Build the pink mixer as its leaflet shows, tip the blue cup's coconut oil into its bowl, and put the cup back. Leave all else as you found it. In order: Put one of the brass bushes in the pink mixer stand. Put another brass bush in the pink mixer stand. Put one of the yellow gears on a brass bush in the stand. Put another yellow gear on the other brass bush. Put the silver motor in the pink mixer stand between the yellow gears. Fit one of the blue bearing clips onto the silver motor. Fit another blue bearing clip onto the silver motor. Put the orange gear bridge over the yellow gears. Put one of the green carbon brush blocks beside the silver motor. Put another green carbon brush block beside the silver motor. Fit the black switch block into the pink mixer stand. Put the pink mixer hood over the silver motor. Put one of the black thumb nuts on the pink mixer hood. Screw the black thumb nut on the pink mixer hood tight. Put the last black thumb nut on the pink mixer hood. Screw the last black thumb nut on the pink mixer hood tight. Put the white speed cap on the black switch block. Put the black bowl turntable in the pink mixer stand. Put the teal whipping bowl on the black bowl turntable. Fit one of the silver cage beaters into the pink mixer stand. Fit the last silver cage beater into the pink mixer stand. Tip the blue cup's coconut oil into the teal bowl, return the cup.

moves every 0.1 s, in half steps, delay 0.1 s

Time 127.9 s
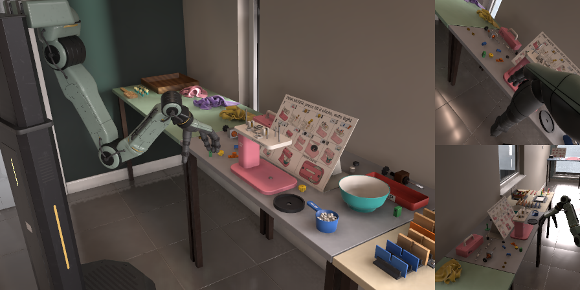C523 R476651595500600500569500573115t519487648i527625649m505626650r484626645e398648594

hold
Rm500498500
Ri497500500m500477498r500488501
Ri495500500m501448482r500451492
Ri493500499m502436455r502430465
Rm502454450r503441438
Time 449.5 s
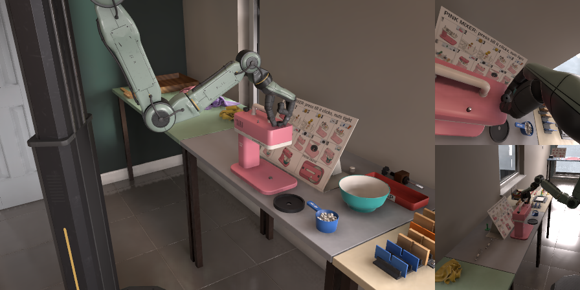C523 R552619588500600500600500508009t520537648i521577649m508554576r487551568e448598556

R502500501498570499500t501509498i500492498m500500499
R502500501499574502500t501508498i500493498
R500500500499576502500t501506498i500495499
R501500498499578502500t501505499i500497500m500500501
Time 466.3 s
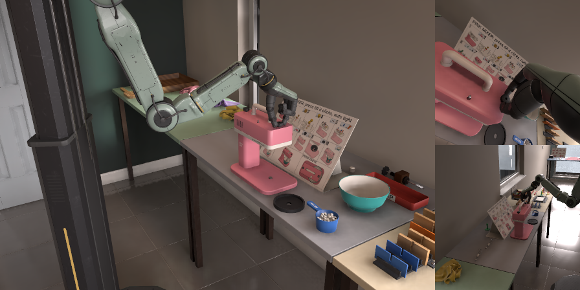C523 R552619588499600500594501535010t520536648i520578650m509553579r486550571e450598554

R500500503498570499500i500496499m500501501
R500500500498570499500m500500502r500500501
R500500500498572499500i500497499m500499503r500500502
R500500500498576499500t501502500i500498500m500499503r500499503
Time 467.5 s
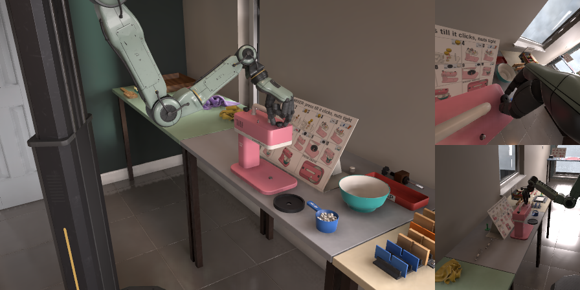C523 R552619588499600499596500472012t520534649i520579650m509552582r486549573e451597560

R502500501501426498500t500497500i499503500
R502500501503428500500t500496500m500500501
R500500500502430501500i500502500m499500503r500500503
R498500499502430501500t500499500m499499504r500500504
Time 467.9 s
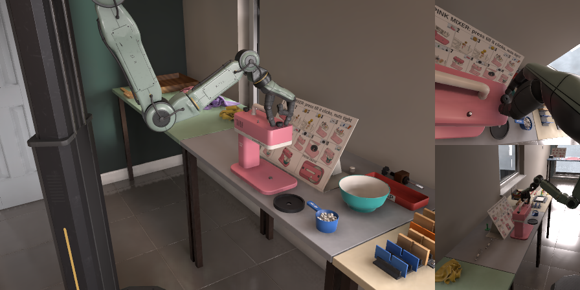C523 R552619588500600499596501526017t519531649i520582650m509552583r486549574e450598555

R501500498503428500500m499499504r500500504
R501500498503428500500m500500503
R500500500502426501500
R502500501502422501500m500501502r500499501
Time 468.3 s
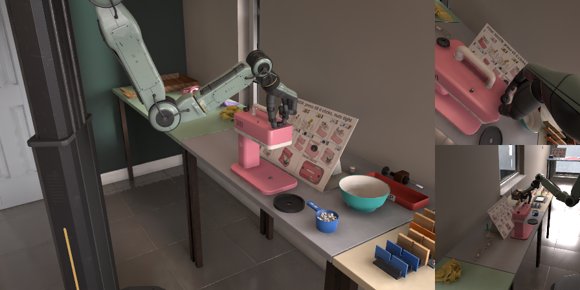C523 R552619588500600499568501573017t519531649i520582650m508551587r486549578e457596552

R502500501502420501500t500503500i500498500m500501503r500499502
R501500498502416501500t500502499
R501500498500420503500t501513497i501489498m500501500r500501500
R500498500500450503500t502527492i504475492m500500496r500500497
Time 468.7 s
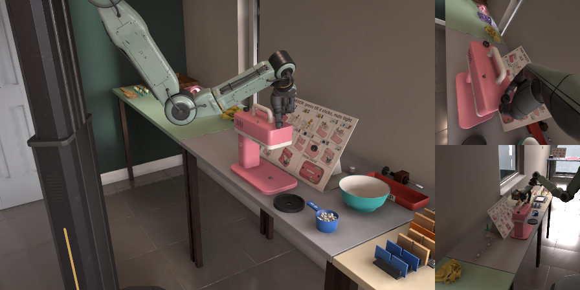C523 R552619588500600499513501599011t520535648i521578650m508552589r486548579e472589551

R500498500502482501500t504535486i506466486r500500496
Rt502527490i504475490m500500496r500500496
Rt501519494i502482494m500500496r500500497
R499498502500506500500t501514496i502486496m500500496r500500497
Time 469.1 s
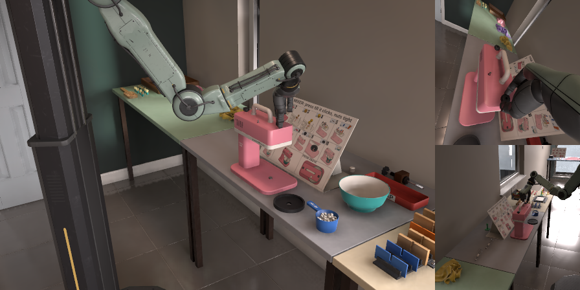C523 R552619588500600500505500600007t519538648i521576649m508553584r486549575e474588551

R499498502500538500500t502510497i502490497m500500496r500501497
R500500500500570500500t501507498i501494498m500500496r500501497
R499498502498582499500t501505499i500497499m500500496r500501497
R499498502498582499500i500496499m500500497r500501497
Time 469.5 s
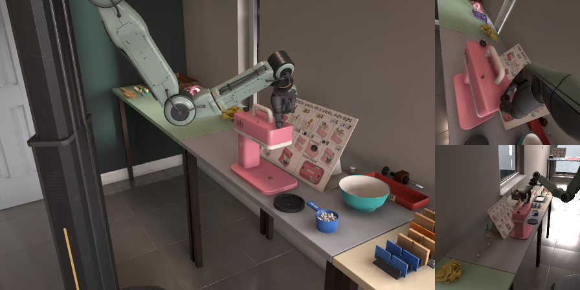C523 R552619588499600499554501584009t519537648i521577649m508553578r486550570e463593551

R500500500500578497500t502508498i501493498m500501498
R500500500500574497500t502509498i501491498m500501498r500501498
R500500500500572500500t502510498i501491498r500502498
R500498500500570500500t502511497i501490498
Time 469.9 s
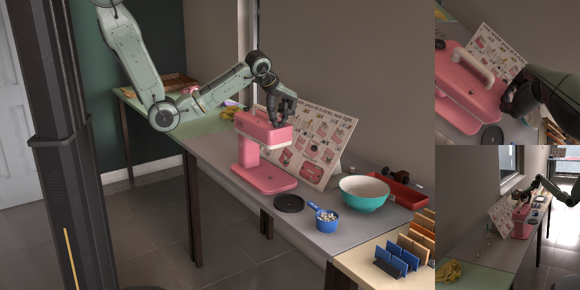C523 R552619588499600500588501547009t519537648i521577649m508554576r486551568e452597553

R500498500498570499500i501491498
R502500501497570498500t502507498i501493498
R502500501498570499500t502505499i501495499
R500500500498572499500t502504499i500497499m500500501r500499501
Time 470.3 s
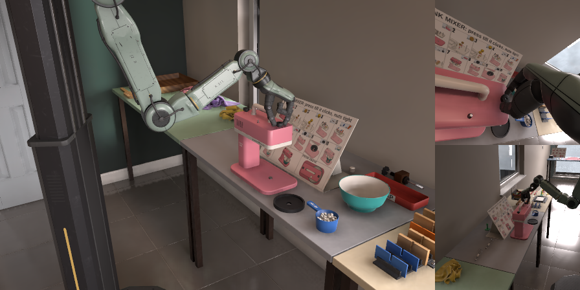C523 R552619588500600500600500495009t519537648i521577650m508554576r486552567e449598557

R500500500497574500500t502503499i500498499m500500503r500499502
R502500501499576502500i500499500m500499504r500498503
R502500501499578502500i500497499r500499503
R500498500499570502500t500505499
